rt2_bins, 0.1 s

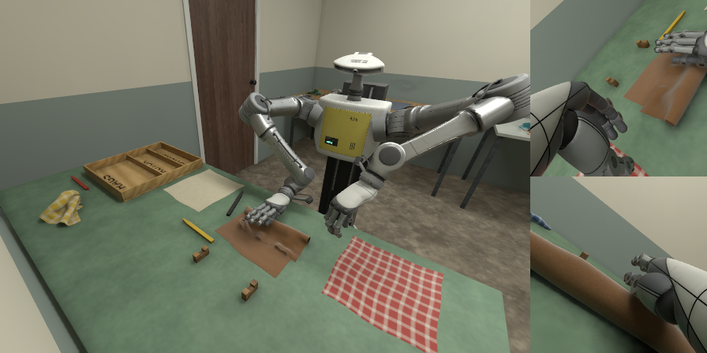R 692 -36 817, 62 -2 -79, 79 -2 62, 39, tips 31 105 101, 28 154 105, 5 166 110, -19 156 106. L 663 198 944, 0 0 -100, -89 45 0, 32, tips 15 -27 134, 25 -75 135, 6 -75 136, -11 -75 132. Base. Camera 1235 318 1410, -72 -49 -50, -58 82 3

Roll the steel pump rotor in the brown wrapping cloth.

0 128 128 127 128 128 128 159 128 128 128 128 128 128 128 128 128 128 128 128 128 128 128 128 128 128 177 128 128 128 128 128 128 128 128 128 128 128 128 128 128 128
